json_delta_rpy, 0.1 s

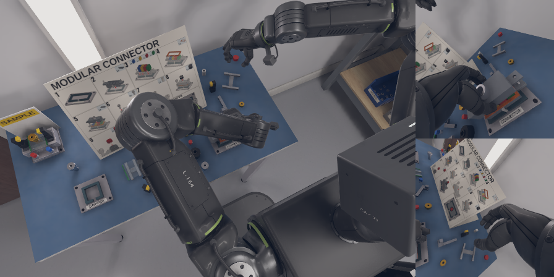R 525 -60 1101, 0 0 -100, 79 62 0, 30, tips 13 18 105, 20 61 105, 6 60 105, -9 33 56, -18 33 50. L 404 -7 934, 0 0 -100, -100 2 0, 41, tips 12 -12 104, 20 -65 105, 5 -65 105, -8 -36 47, -18 -35 43. Base. Camera 151 245 1711, 30 -19 -94, -44 -90 4

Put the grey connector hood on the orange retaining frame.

{"right": {"grip": 0.37}, "left": {"position": {"x": 0.1, "y": 0.6, "z": -1.1}, "rotation": {"roll": 0.1, "pitch": 0.6, "yaw": 0.0}, "grip": 0.32}}
